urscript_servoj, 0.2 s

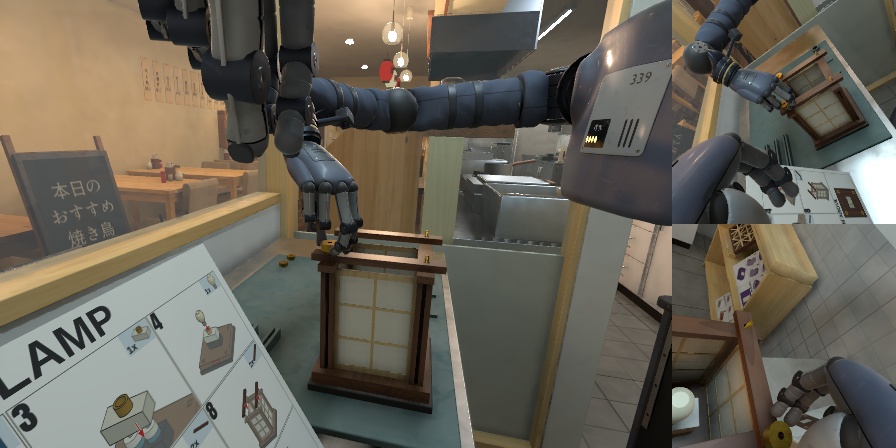R joints 84 10 -86 66 119 -80 -76, 510 57 239, 0 0 -100, -63 77 0, 30, tips 15 24 124, 23 69 125, 6 69 125, -10 40 66, -22 39 59. L joints 87 60 -63 72 118 -102 -69, 521 369 384, 0 0 -100, 0 100 0, 20, tips 15 -29 124, 24 -65 125, 6 -64 125, -10 -40 66, -21 -39 60. Torso joints 765. Base. Camera 482 520 380, 4 -97 -24, -100 -5 2
servoj([1.4672, 0.1685, -1.4949, 1.1505, 2.0793, -1.4049, -1.3317]) # right
rq_move(176) # right
set_thumb([0.015, 0.024, 0.124]) # right
set_index([0.023, 0.069, 0.125]) # right
set_middle([0.006, 0.069, 0.125]) # right
set_ring([-0.010, 0.040, 0.066]) # right
set_little([-0.022, 0.039, 0.059]) # right
servoj([1.5159, 1.0542, -1.1046, 1.2623, 2.0615, -1.7823, -1.2035]) # left
rq_move(201) # left
set_thumb([0.015, -0.029, 0.124]) # left
set_index([0.024, -0.065, 0.125]) # left
set_middle([0.006, -0.064, 0.125]) # left
set_ring([-0.010, -0.040, 0.066]) # left
set_little([-0.021, -0.039, 0.060]) # left
set_torso([0.765])
set_base([0.000, 0.000, 0.0000])

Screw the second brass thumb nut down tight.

servoj([1.4774, -0.0177, -1.5004, 0.8736, 2.0800, -1.7251, -1.7936]) # right
set_thumb([0.016, 0.024, 0.124]) # right
set_index([0.024, 0.068, 0.125]) # right
set_little([-0.021, 0.039, 0.059]) # right
servoj([1.5112, 1.0571, -1.1050, 1.2660, 2.0624, -1.7781, -1.2053]) # left
set_thumb([0.015, -0.029, 0.125]) # left
set_index([0.023, -0.064, 0.126]) # left
set_ring([-0.010, -0.040, 0.065]) # left
set_little([-0.021, -0.039, 0.059]) # left
set_torso([0.767])
set_base([0.000, 0.000, -0.0003])
